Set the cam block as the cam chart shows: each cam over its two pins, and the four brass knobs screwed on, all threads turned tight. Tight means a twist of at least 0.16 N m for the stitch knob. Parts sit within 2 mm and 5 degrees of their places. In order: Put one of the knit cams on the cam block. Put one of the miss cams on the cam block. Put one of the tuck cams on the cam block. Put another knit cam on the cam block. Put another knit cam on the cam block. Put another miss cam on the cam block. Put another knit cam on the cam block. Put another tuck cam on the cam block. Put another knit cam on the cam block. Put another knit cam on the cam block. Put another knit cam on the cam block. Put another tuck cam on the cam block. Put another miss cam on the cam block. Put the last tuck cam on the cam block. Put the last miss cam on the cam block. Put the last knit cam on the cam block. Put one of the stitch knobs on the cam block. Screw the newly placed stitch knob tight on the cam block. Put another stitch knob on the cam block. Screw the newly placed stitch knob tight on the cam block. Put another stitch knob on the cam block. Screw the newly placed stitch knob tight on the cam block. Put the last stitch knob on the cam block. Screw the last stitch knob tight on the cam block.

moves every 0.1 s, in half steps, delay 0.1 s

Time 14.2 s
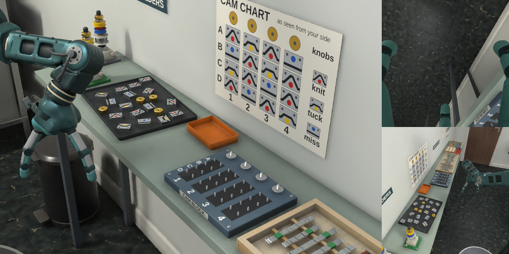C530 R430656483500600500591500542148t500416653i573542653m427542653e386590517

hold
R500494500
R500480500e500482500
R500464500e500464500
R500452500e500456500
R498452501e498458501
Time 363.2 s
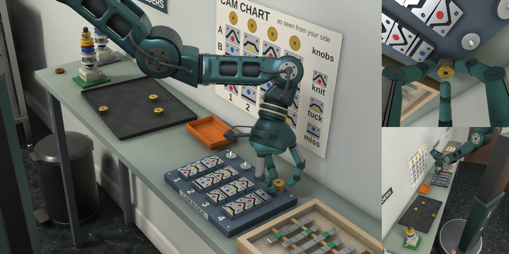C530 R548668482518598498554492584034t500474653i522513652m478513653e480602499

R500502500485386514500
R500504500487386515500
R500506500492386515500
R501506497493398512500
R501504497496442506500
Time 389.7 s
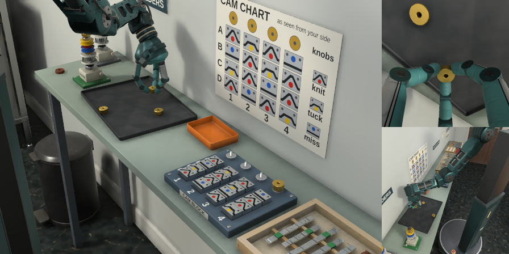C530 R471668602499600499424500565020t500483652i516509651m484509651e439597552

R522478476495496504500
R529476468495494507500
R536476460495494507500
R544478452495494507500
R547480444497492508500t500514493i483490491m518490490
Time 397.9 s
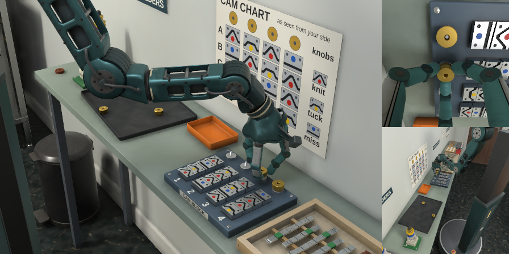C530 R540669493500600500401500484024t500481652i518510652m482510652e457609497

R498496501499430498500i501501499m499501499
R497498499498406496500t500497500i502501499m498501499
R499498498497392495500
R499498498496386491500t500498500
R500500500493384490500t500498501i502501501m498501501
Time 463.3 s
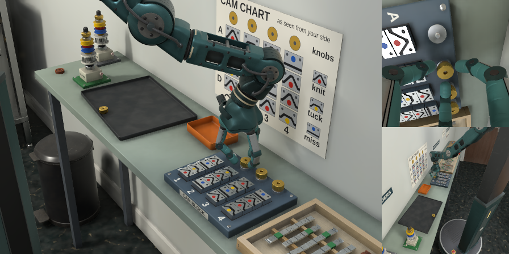C530 R531669504514599501598486513035t500474652i522513652m478513652e481581503

R501500502484384499500
R500502500482386500500
R500502500483386501500
R500504500484384503500
R500506500485384505500
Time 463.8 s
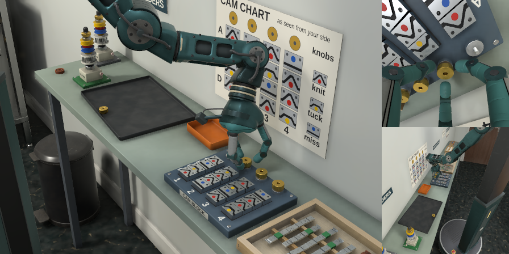C530 R532669505512599501535495594035t500474652i522513652m478513652e469589509

R500506500489414505500
R499502498495460503500
R500500500
hold
hold
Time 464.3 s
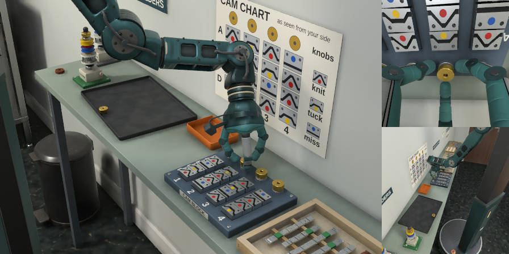C530 R532670504510600500497500600035t500474652i522513652m478513652e464593509

hold
R498500501500504500500t500502500i497498500m502499500
R497500499502510499500t500508500i492496500m507496500
R497500499504518498500t500511500i490495500m509495500
R500500500504532498500t500503499i496497498m504498498
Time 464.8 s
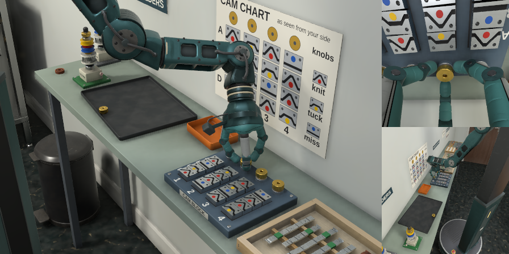C530 R531670504510599501504499600024t500480652i517510653m482511653e464593509

R498500501505556497500t500507495i488493492m513492492
R500500500509578496500t500514492i481489487m521488487
R499500498512594497500i483490490
R499498498514604498500t500513494i484491491
R499498498515608499500t500515492i481489488m522487486
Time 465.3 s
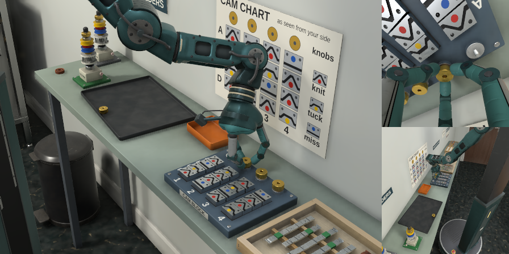C530 R531670505514599500569490571020t500482651i515508651m483510652e475586508

R499498498516608501500t500517491i479488486m525485484
R498498496516608501500t500519490i476486483m527484481
R498498496516608501500t500518490
R498498496516608501500
R496498497515608499500
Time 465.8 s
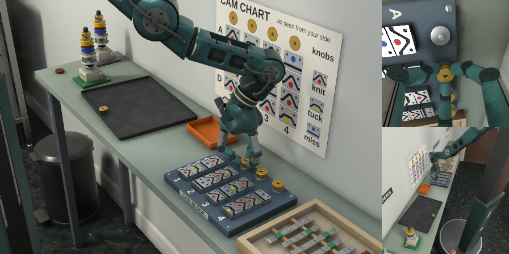C530 R532670505513599500597487479019t500483650i515509651m484509651e482580500

R496498497515608499500
R496498497517608499500
R496498497516610501500i474485482m525485483
R496498497515610504500
R497498499513610505500
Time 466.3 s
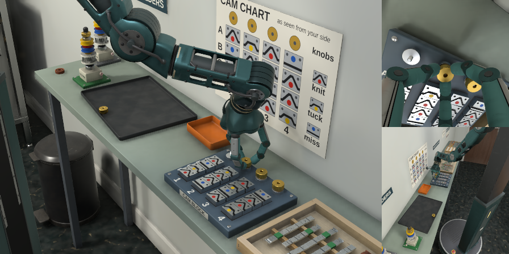C530 R532670505510599500525497403019t500482650i515509651m485509650e469590495

R497498499510610506500
R497498499508610507500
R497498499508610507500
R498498501505610506500m523486485
R503498501502610504500t500521489i474484481m520488487
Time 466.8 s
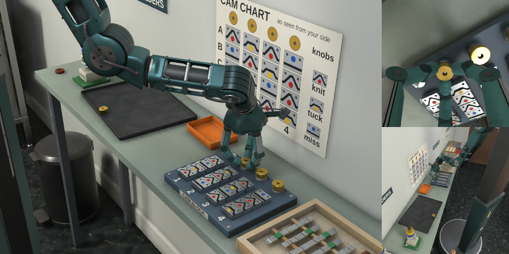C530 R531670504501600500432501426019t500480651i516509651m487508650e455597497

R503498501501596502500
R504498500500576500500i474484481m518489488
R505498497500546500500i473483480
Rt500522488i473482480
Rt500521489i474482481m520488487
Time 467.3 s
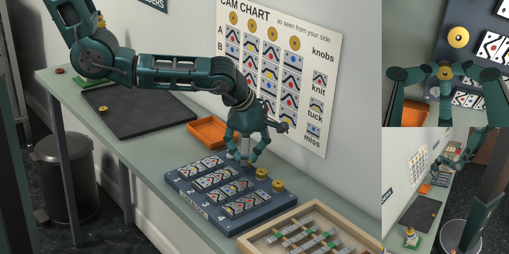C530 R531670505500600501407500463019t500481651i516509651m486508650e450599499

Ri475482481m521487486
R500498500499504498500i475482481m521487486
R500498500498512501500i475482481m521487486
R500498500498522501500i475482481m520487487
R500498500500526500500i475482481m520487487
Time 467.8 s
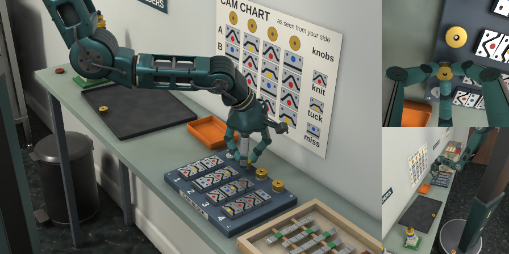C530 R531670505500600500404500473019t500481651i516509651m486508650e450599500

R500498500500524500500i475481481m520487487
R499498498500516500500i475481481m520487487
Ri476481481m520487487
Ri476481481m519488487
R503500496t501522488i476481481m518488488
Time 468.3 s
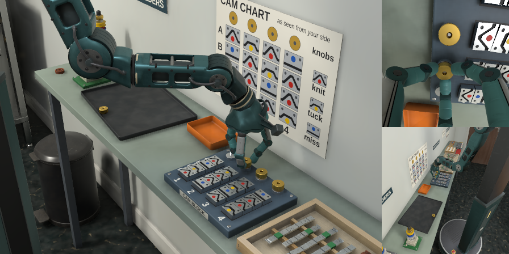C530 R531670505500600500402500481019t500480651i516509651m487508650e449600500

Rt501522488i476480481m518488488
Rt501522488i476480481m518488488
Rt501517492i481486487m514491492
R503498496t500506498i493494497m505497498
Rt500499500i501500500m499500500
R501498497t500499500
Rt500499499i501501499m499501499
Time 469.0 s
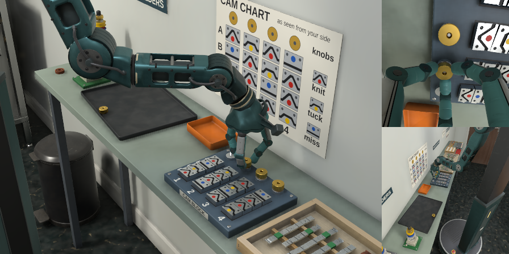C530 R531670505500600500402500481023t500478652i517510652m485509651e449600500

R502498499t500498499i502501499m499501499
R502496499t500498499i503502500m499501499
Rt500498500i502501500
Rt500500501
R498500501t500501500
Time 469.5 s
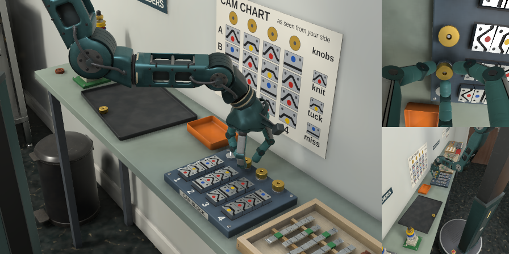C530 R531669504500600500402500482028t500476651i519511651m483510650e449600500

Rt500501500
Rt500501500
R500494500t500500501i502501501m497502502
R500488500t500499501m496502502
R500478500t500498501i503501501m496502502
R498470501498498501500i502501501
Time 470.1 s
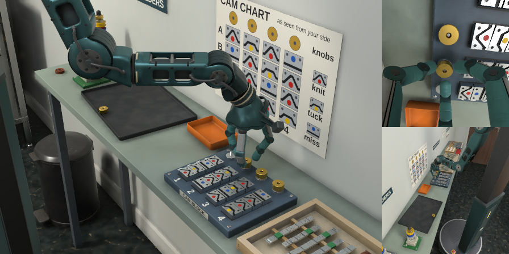C530 R531666505500600500402500482032t500475652i521512652m480512652e448600500

R495470509491486500500m498501501
R489476519484470499500
R482482527477452498500
R476486534470440497500
R472492542463428498500
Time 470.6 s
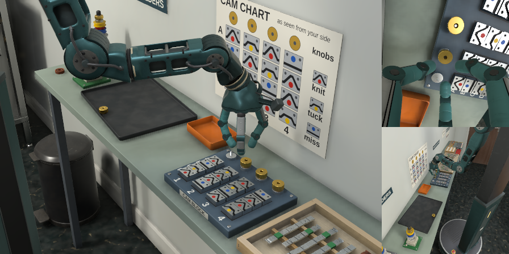C530 R527660510506598480416494446034t500475653i522513652m478513653e444601502

R469496550461420497500
R467498556462412498500
R465500561462406500500
R466502567464402499500
R465502570467402500500
